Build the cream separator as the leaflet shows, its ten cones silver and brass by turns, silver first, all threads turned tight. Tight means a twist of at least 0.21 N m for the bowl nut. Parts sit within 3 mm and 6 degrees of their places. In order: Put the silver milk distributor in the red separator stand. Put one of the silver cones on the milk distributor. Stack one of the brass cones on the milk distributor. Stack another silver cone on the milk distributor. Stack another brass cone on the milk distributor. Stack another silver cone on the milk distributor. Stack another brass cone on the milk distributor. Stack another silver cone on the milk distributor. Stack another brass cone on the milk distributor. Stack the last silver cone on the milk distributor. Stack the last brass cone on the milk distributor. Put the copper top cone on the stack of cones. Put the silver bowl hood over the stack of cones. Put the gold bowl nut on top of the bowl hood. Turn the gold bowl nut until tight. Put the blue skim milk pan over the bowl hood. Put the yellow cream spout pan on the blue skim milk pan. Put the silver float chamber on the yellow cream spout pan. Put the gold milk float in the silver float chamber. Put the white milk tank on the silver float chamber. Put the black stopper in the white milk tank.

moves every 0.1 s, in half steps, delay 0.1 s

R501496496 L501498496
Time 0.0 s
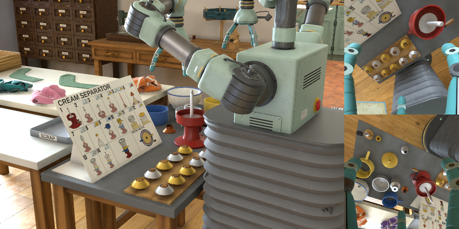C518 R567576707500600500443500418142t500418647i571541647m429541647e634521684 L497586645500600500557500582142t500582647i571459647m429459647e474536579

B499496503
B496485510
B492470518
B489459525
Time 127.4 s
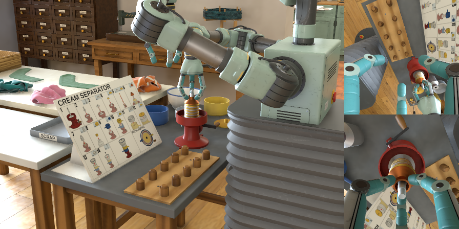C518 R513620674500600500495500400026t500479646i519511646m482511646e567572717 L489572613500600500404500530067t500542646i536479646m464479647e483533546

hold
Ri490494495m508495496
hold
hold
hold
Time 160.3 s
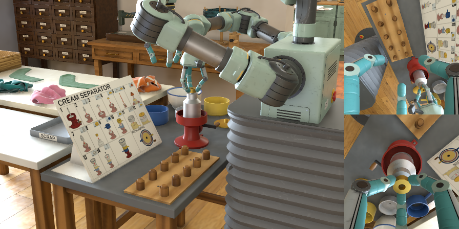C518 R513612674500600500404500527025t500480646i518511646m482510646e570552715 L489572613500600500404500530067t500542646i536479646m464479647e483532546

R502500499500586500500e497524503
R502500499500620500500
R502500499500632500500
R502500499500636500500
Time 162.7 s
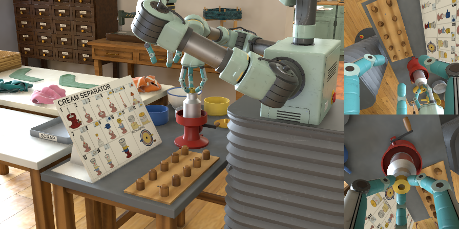C518 R513612674500600500491500400025t500480646i518510645m481510646e566573716 L489572613500600500404500530067t500542646i536479646m464479647e483533546

R502498499498634499500e497500497
R502498499500634500500
R502496499500628500500
R503496497500592500500
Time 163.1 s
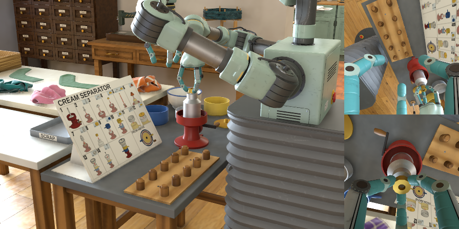C518 R513612674500600500422500437025t500480646i518510646m481510646e565574715 L489572613500600500404500530067t500542646i536479646m464479647e483533545

hold
R502496499500516500500
hold
hold
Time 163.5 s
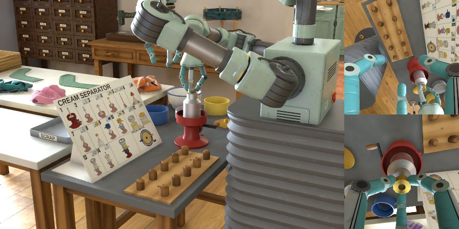C518 R513612674500600500407500463025t500480646i518510646m481510646e565576715 L489572613500600500404500530067t500542646i536479646m464479647e483533546

Rt500510495i488492494m513491493
R502494499t500504498i496497498m504497498
R502494499500494500500t500499500i501500500m499500500
R502494499500480500500t500498500i502501500m498501500
R502494499500444500500t500497500i503501500m498501500
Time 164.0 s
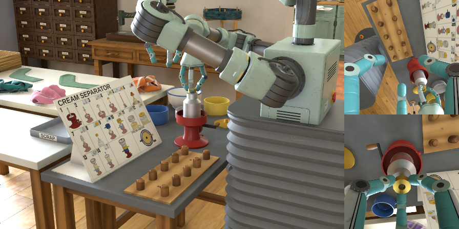C518 R513612674500600500408500460029t500478646i520511646m480511646e565575715 L489572613500600500404500530067t500542646i536479646m464479647e483533545

R502496499500406500500t500496500i503502500m497502500
R502498501500380500500
R500498500500370500500
R501498498500368500500t500498500i501501500m499501500
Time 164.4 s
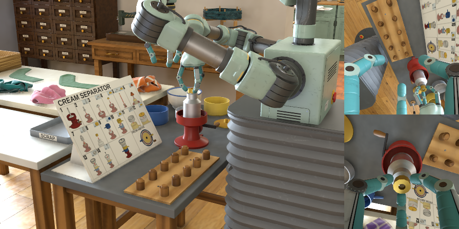C518 R513612674500600500449500414036t500475646i522513646m477513646e567570716 L489572613500600500404500530067t500542646i536479646m464479647e483533546

R501496498500368500500t500498500i502501500m499501500
R502498499500366500500
R502498499500366500500t500498500m499501500
R502498499500366500500
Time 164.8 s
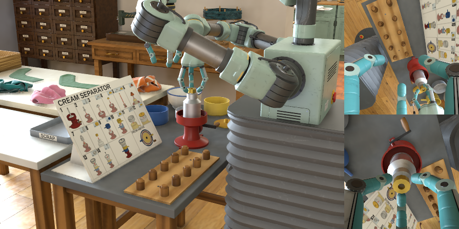C518 R513612674500600500526500403039t500473646i524514646m476514646e568565716 L489572613500600500404500530067t500542646i536479646m464479647e483533546

R502496499500368500500
R502496499500368500500t500500501
R502496499500366500500
R502498499500366500500
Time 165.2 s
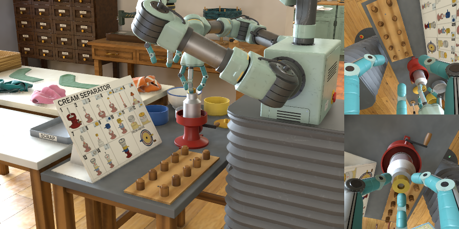C518 R513612674500600500587500450040t500472647i524514646m476514646e569559716 L489572613500600500404500530067t500542646i536479646m464479647e483533546

R502498499500366500500
R501498498500366500500
R501498498500366500500
R501496498500366500500e499486496
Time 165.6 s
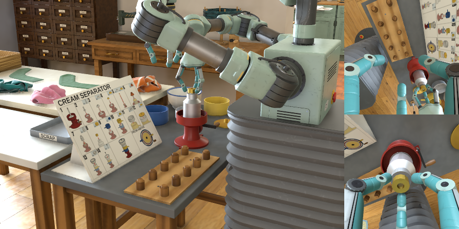C518 R513612674500600500596500528040t500472647i524514646m476514646e570555715 L489572613500600500404500530067t500542646i536479646m464479647e483533546

R502496499500368500500
R502496499500368500500
R502498499500366500500
R502498499498366499500
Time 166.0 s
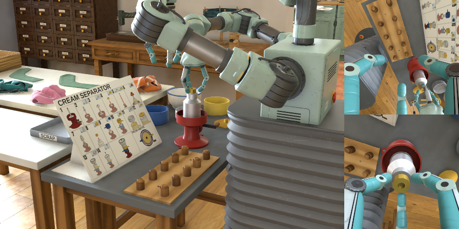C518 R513612674500600500548500588040t500472647i524514646m476514646e570552715 L489572613500600500404500530067t500542646i536479646m464479647e483533546

R502498499500366500500
R502498499500366500500
R502498499500366500500
R501496498500366500500
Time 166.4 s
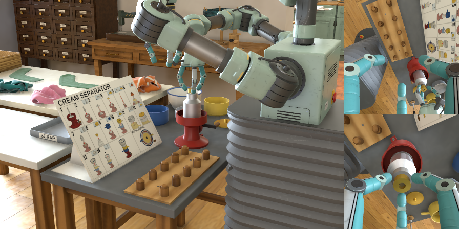C518 R513612674500600500470500595040t500472647i524514646m476514646e571549714 L489572613500600500404500530067t500542646i536479646m464479647e483533546

R500496500500374500500
R500496500500412500500
R502498499500454500500
R502498499500484500500
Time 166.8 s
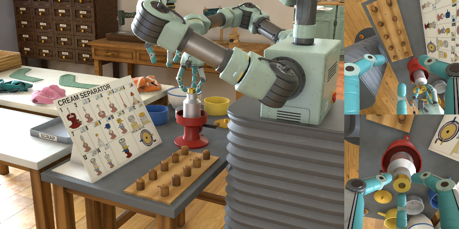C518 R513612674500600500423500564040t500472647i524514646m476514646e571547714 L489572613500600500404500530067t500542646i536479646m464479647e483533546

hold
hold
hold
Rt500509500i494496501m507496501
Rt500513500i491494501m510494501
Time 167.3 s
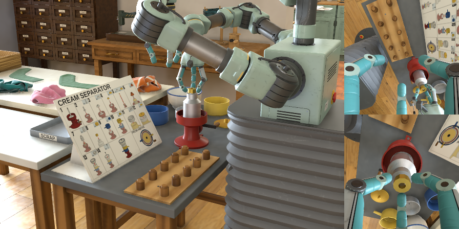C518 R513612674500600500422500562038t500473647i524514646m476514647e571547714 L489572613500600500404500530067t500542646i536479646m464479647e483533546

Rt500513500i490494500m510494500
Rt500501499i497499499m506496499
Rt500505497i494496497m506497497
Rt500511494i487492493m513492493
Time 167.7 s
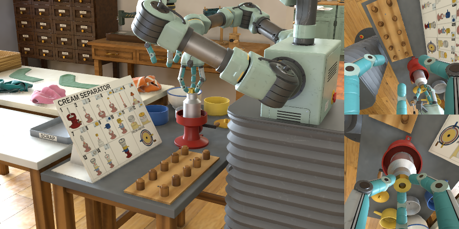C518 R513612674500600500422500562027t500479647i520512648m482511648e571547714 L489572613500600500404500530067t500542646i536479646m464479647e483533546

Rt500518492i480488489m519489489
Rt500519492i478488488m520488488
R502498499500526500500t500518492
R502498499500572500500
R501498498500614500500
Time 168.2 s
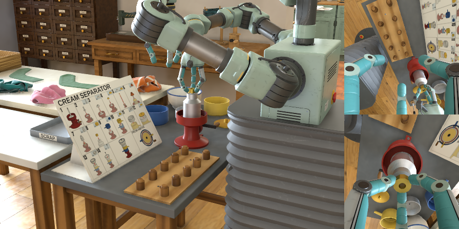C518 R513612674500600500427500568025t500480647i519511647m483510647e571547714 L489572613500600500404500530067t500542646i536479646m464479647e483533546

R501498498500636500500
R500496500500644500500
R502498501500646500500
R502498501502646501500
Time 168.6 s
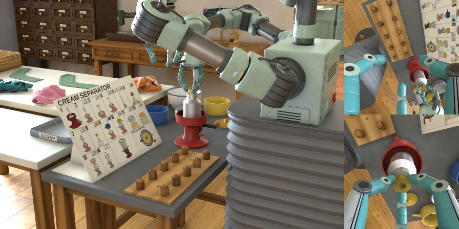C518 R513612674500600500497500600025t500480647i519511647m483510647e570550714 L489572613500600500404500530067t500542646i536479646m464479647e483533546

R502498501502646501500
R502498501500646500500
R502498501500646500500
R504498501500646500500e493532504
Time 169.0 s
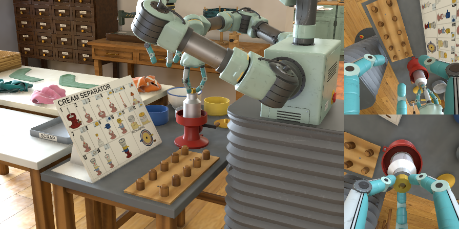C518 R513612674500600500574500567025t500480647i519511647m483510647e570554715 L489572613500600500404500530067t500542646i536479646m464479647e483533546

R504498501500646500500
R504498501500648500500
R504498501500648500500i480487489
R504498501501646498500
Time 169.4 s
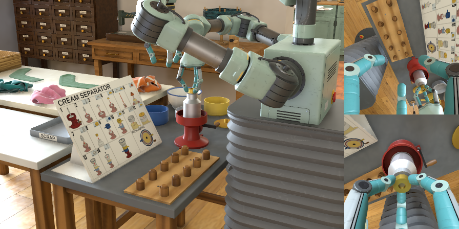C518 R513612674500600499599500487025t500480647i519511647m483510647e569559716 L489572613500600500404500530067t500542646i536479646m464479647e483533545

R504498499501646498500
R504498499501646498500
R506498500500646500500
R506498500500646500500
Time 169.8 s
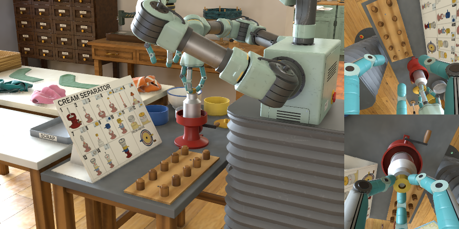C518 R513612674500600500554500416025t500480647i519510647m483510647e568563716 L489572613500600500404500530067t500542646i536479646m464479647e483533546

R506498500500646500500
R504498499501646498500
R505498497501646498500e485542494
R505498497500646500500
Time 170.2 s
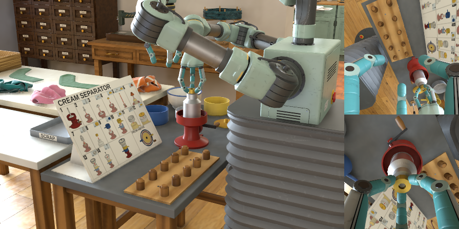C518 R513612674500600500470500404025t500480647i519511647m483510647e567569716 L489572613500600500404500530067t500542646i536479646m464479647e483533545

R505498497500646500500
R505498497500620500500
R505498497500574500500
hold
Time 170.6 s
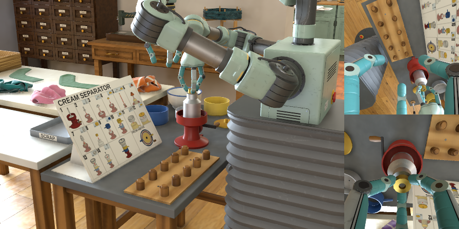C518 R513612674500600500411500454025t500481647i519511647m483510647e566575715 L489572613500600500404500530067t500542646i536479646m464479647e483533546

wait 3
Rt500509496i490493495m511493495
Rt500501500i499500500m501500500
Rt500498500i501501500m499501500
Rt500497500i502501500m498501500
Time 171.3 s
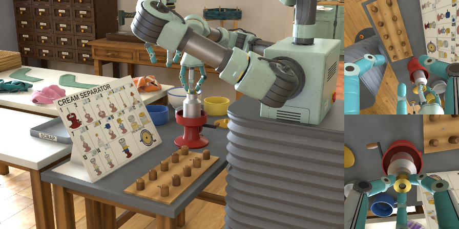C518 R513612674500600500408500461028t500479647i520512647m481512648e566575715 L489572613500600500404500530067t500542646i536479646m464479647e483533546

Rt500496499i503501499m497501499
R501498498t500492499i507503499m494503499
Rt500492500m492504499
Ri504502500m495503499
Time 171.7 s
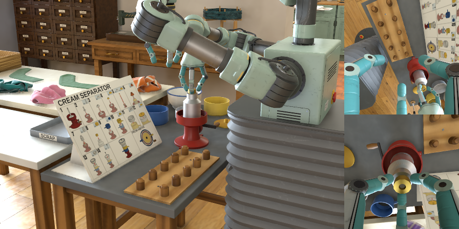C518 R513612674500600500408500461040t500472646i525514646m476514647e565575715 L489572613500600500404500530067t500542646i536479646m464479647e483533546

Rt500498500m498501500
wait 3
Rt500502499i497499499m502498499
Rt500505499i493496498m507496498
R502498499500498500500t500501500i498499500m502498500
R502498499500490500500t500504499i495497498m505497498
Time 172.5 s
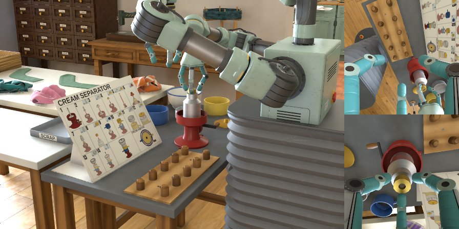C518 R513612674500600500408500461037t500473646i523513646m477513646e565575715 L489572613500600500404500530067t500542646i536479646m464479647e483533546

R502498499500464500500t500498501i503501501m497501501
R502496499500424500500
R502496499500392500500
R502496499500374500500
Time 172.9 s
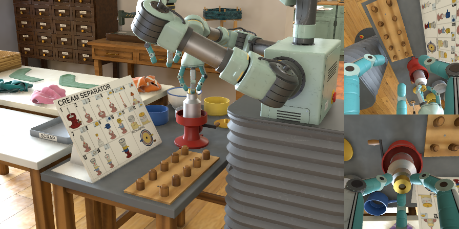C518 R513612674500600500422500437039t500472646i524513646m476513646e566572716 L489572613500600500404500530067t500542646i536479646m464479647e483533546

R502498499500368500500
R501498498500368500500
R501498498500368500500
R501496498500368500500
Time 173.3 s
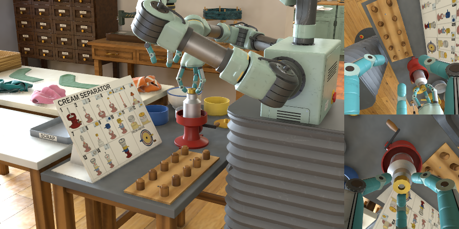C518 R513612674500600500489500401041t500472647i525514646m475514646e568566716 L489572613500600500404500530067t500542646i536479646m464479647e483533546

R502496499500366500500
R502496499500366500500
R502498499500366500500
R502498499500366500500
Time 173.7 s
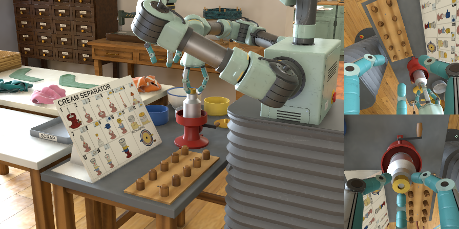C518 R513612674500600500563500422041t500472647i525514646m475514646e569561716 L489572613500600500404500530067t500542646i536479646m464479647e483533546

R502498501500366500500
R502496499500366500500
R501496498500366500500e499484496
R501496498500366500500
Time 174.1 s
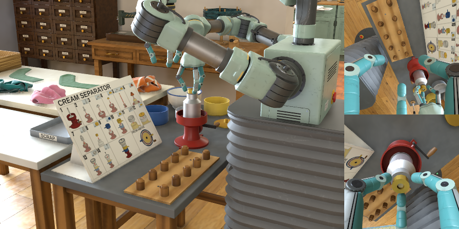C518 R513612674500600500600500491041t500472647i525514646m475514646e570556716 L489572613500600500404500530067t500542646i536479646m464479647e483533546

R501498498500366500500
R502498499500368500500
R502498499500368500500
R502496499500366500500
